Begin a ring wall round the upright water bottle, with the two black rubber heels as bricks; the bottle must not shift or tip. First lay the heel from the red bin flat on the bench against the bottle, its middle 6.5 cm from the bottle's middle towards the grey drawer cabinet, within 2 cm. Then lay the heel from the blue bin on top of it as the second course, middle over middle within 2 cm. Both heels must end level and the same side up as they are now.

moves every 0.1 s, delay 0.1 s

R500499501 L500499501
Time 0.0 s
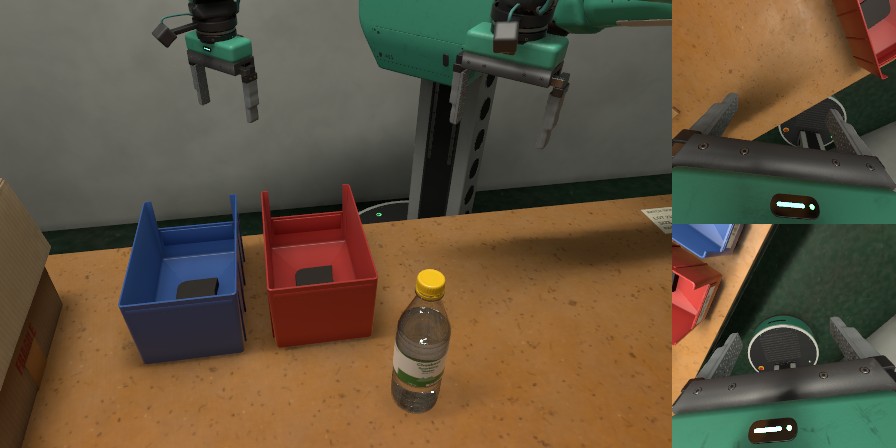C538 R453602459500600499419500559110e418561544 L556585403500600500419500559110e646544426

L501499501499492497500
L502498501497480493500
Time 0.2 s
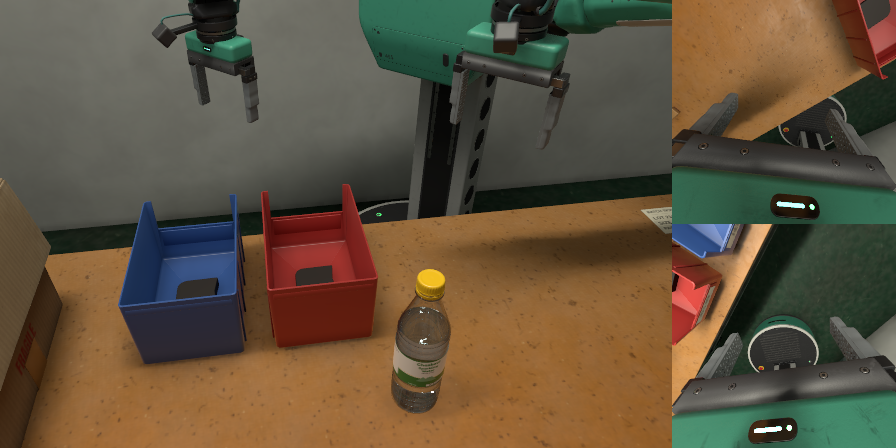C538 R453602459500600499419500559110e418561544 L556585403500600500418501558110e646544426

L502497501495472491500
L502498501495470490500
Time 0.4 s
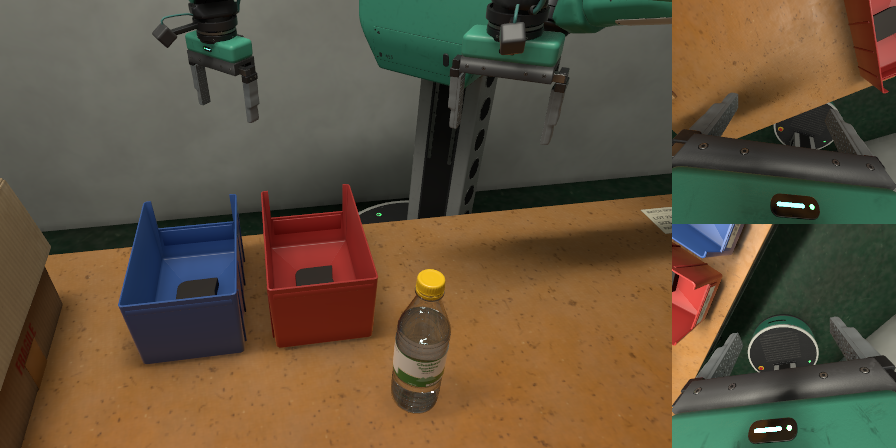C538 R454602459500600499419500559110e418561544 L557584403507600498410507543110e644542426

L503498501495469489500e480486498
L503498501495469489500
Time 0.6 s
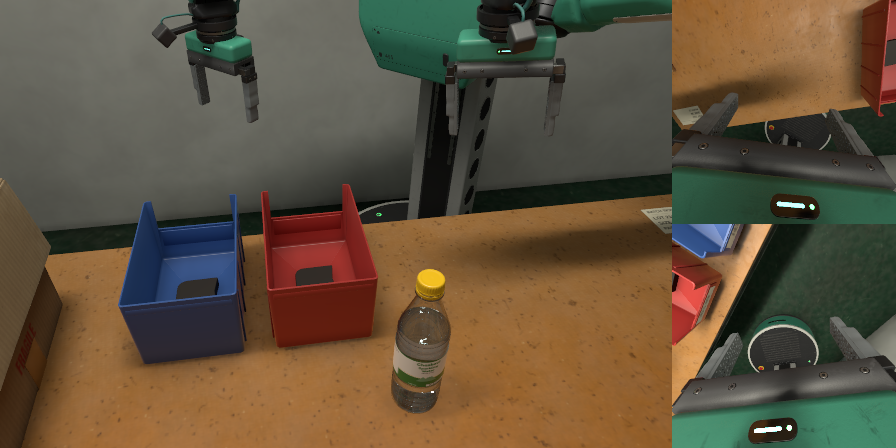C538 R453602459500600499419500559110e418561544 L557584403515599496403515521110e641540425

L503497502495469490500
L503497502495470490500e480487499
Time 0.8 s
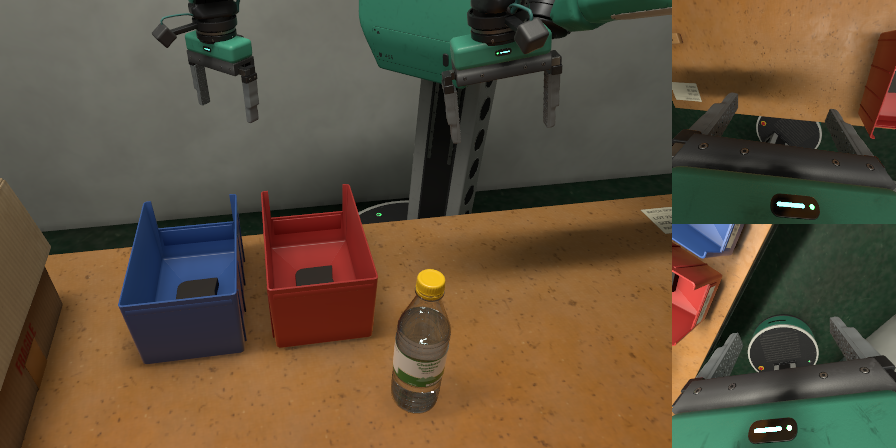C538 R453602459500600499419500559110e418561544 L558584403523597497403523498110e637537425

L502498502496478492500e483486501
L501498502498489496500
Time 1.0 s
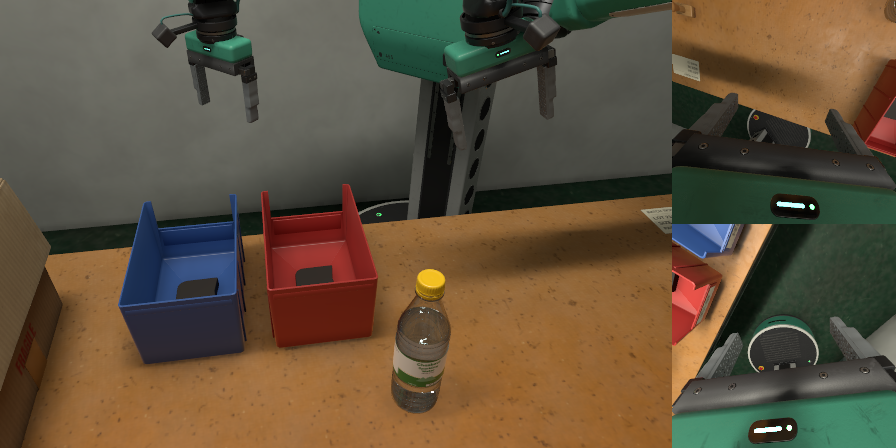C538 R453602459500600499419500559110e418561544 L558583403530595500407529477110e634535425

hold
hold
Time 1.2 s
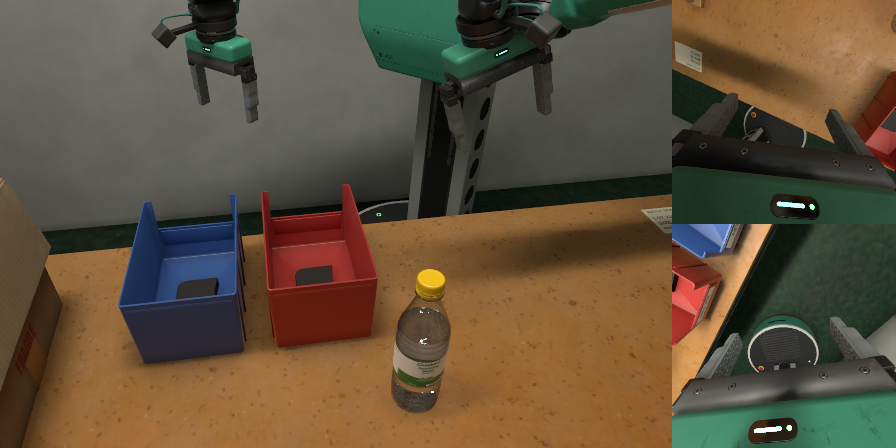C538 R453602459500600499419500559110e418561544 L559583403532595501409531471110e632533425

hold
hold
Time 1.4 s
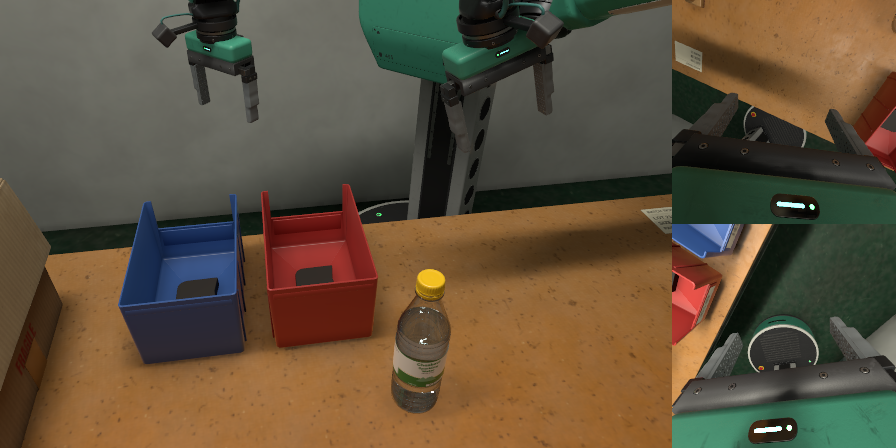C538 R453602459500600499419500559110e418561544 L559583403532595501409531471110e632533425

L499499502
L499498503
L500498503
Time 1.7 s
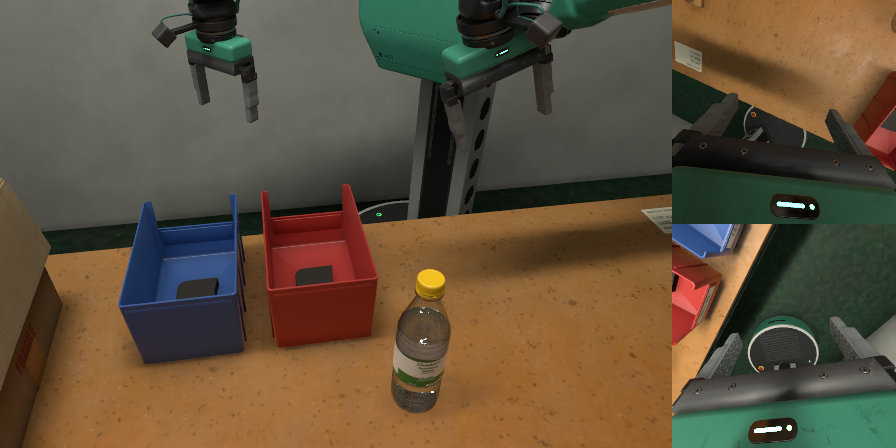C538 R453602459500600499419500559110e418561544 L558583403532595501409531471110e632533425

hold
hold
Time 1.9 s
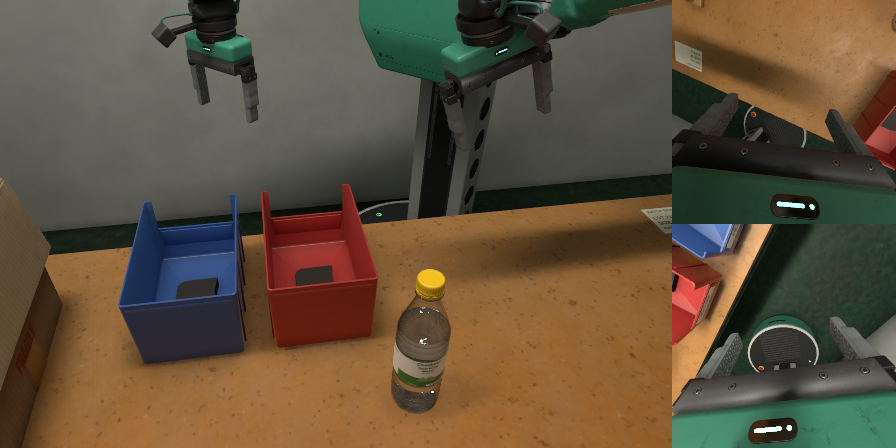C538 R453602459500600499419500559110e418561544 L558583404532595500409531472110e632533425

L498500501500501500476
L488506500500508502500
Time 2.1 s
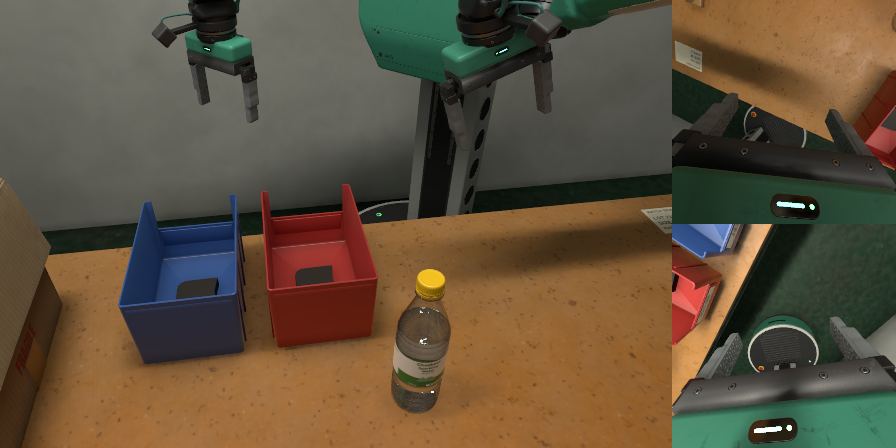C538 R453602459500600499419500559110e418561544 L559583404532595500409531472110e632533425

L476512498501515503500
L467517497501523505500
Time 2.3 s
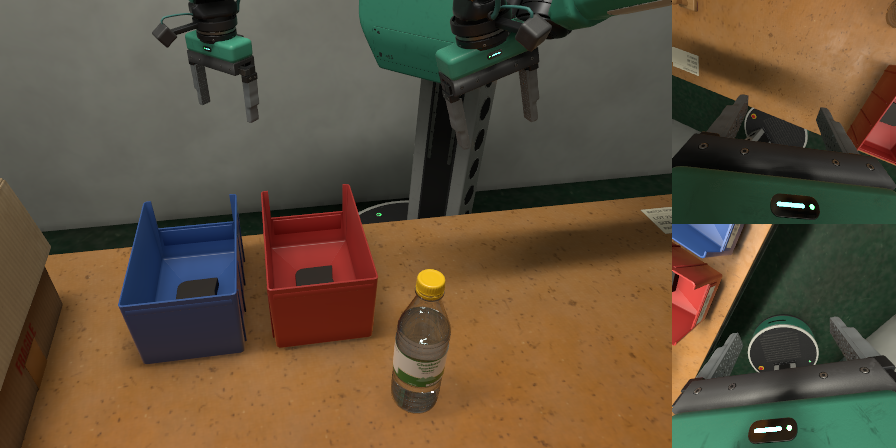C538 R454602459500600499419500559110e418561544 L555585403530595498407529479086e631533425

L462519496501529506500e476506493
L462518497502531507500e478507494
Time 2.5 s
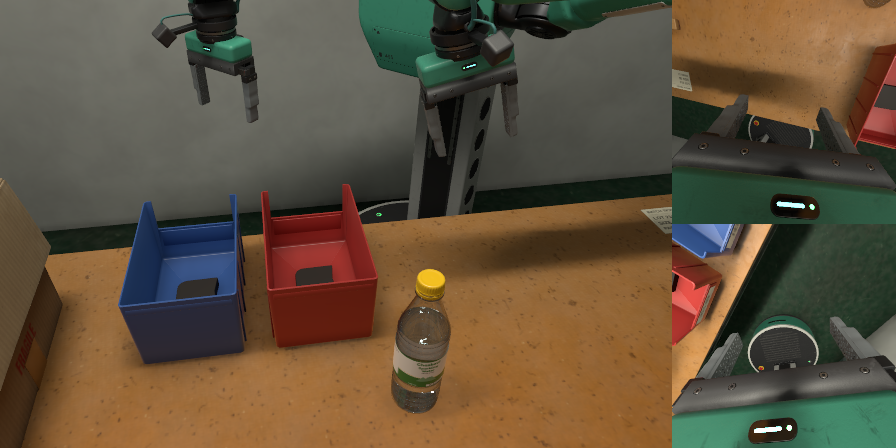C538 R453602459500600499419500559110e418561544 L548589402526596494404526496086e626534423

L463517497502531507500e480509494
L465516497501532508500e484513493
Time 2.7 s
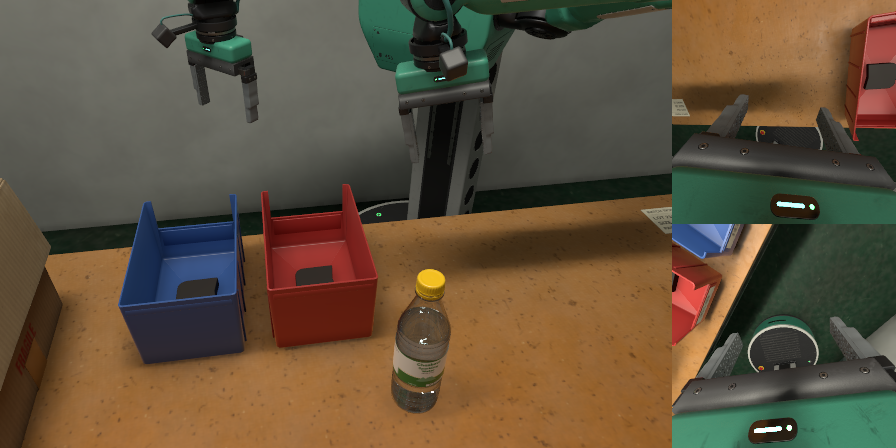C538 R453602459500600499419500559110e418561544 L540593401520598491404522519086e622535422

L466515498501532508500e485514493
L468515498502532507500e486513494
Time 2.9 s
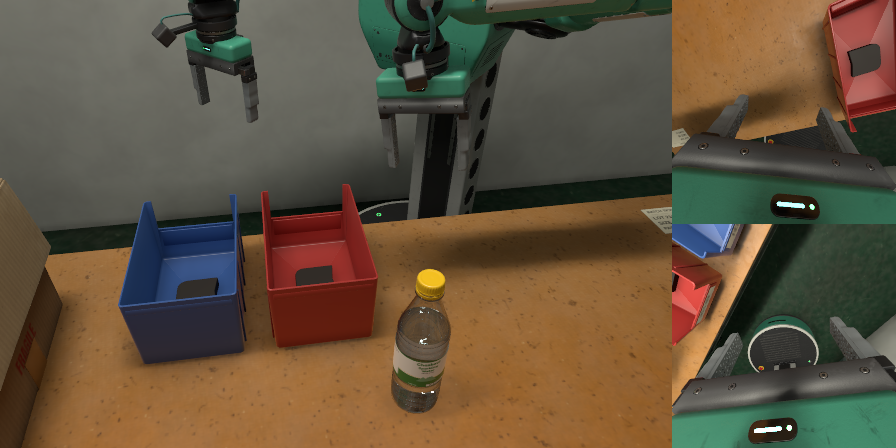C538 R453602459500600499419500559110e418561544 L532596400512598488410516541086e618538421

L467515498502532507500e484515494
L466516498502531508500e485516494
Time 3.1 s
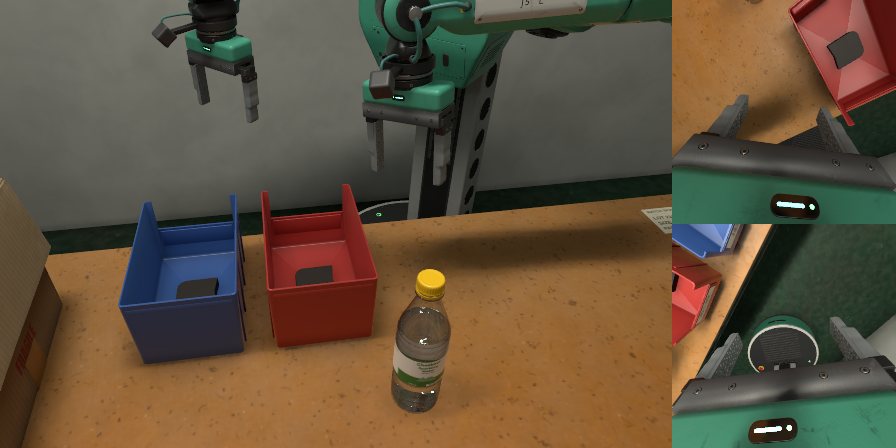C538 R453602459500600499419500559110e418561544 L523601399503599488425511566086e614542419

L466518499501531508500e484518494
L466520499501531507500e482518495
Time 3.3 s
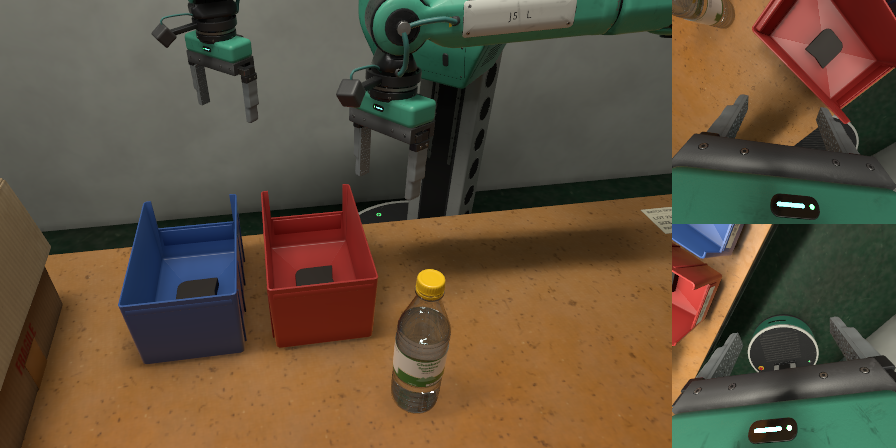C538 R453602459500600499419500559110e418561544 L518604399497599489437507578086e613544418

L465524499502531507500
L465529499502528507500
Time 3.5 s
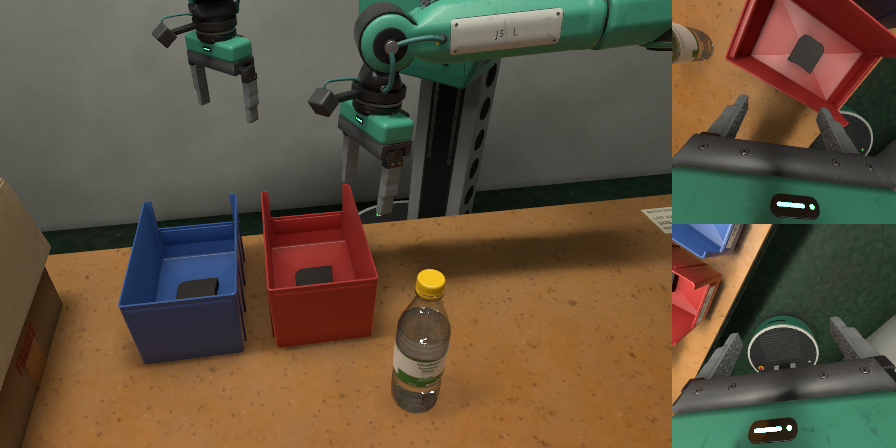C538 R453602459500600499419500559110e418561544 L510608399490599491457504590086e609547417

L465534499501524506500
L471535499500514504500
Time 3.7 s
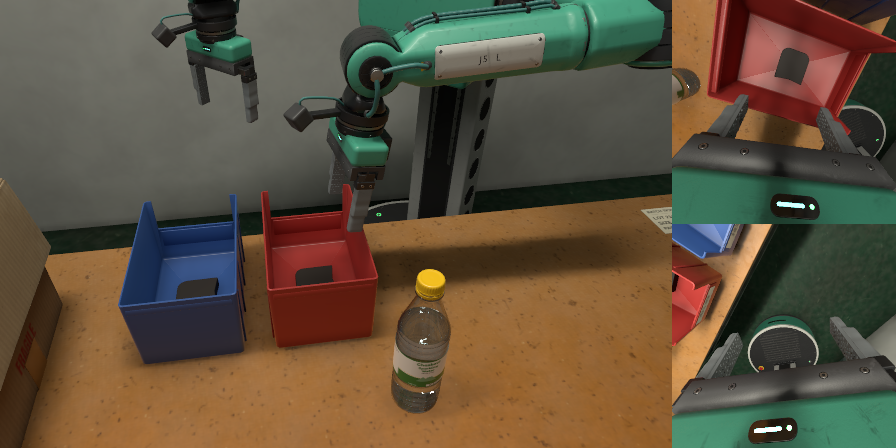C538 R453602459500600499419500559110e418561544 L503615398485599496475500597086e605552416

L478535500e475520499
L487530500e482515500
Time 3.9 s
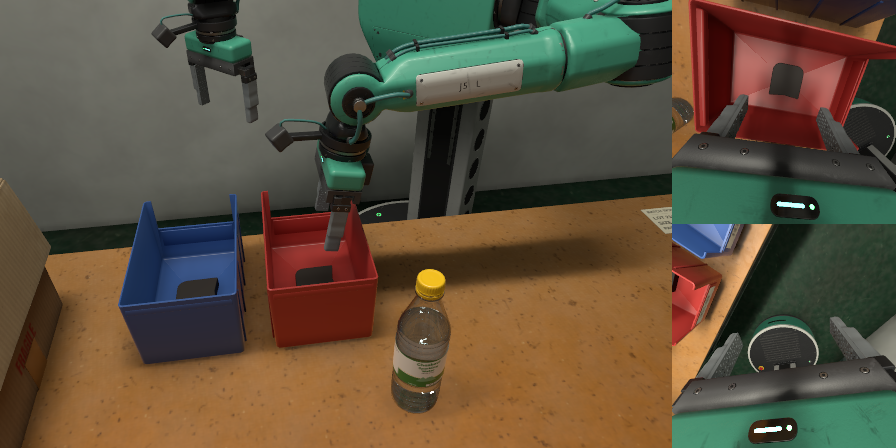C538 R453602459500600499419500559110e418561544 L497623398482598497484500599086e599558416

L493523501e487513500
L498512500e494509500
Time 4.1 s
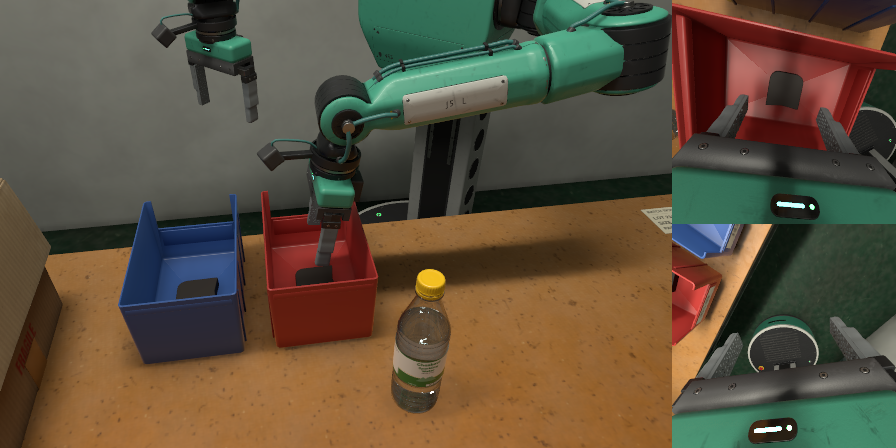C538 R453602459500600499419500559110e418561544 L494629397482598497484500599086e596561416

Le496504500
L501499501
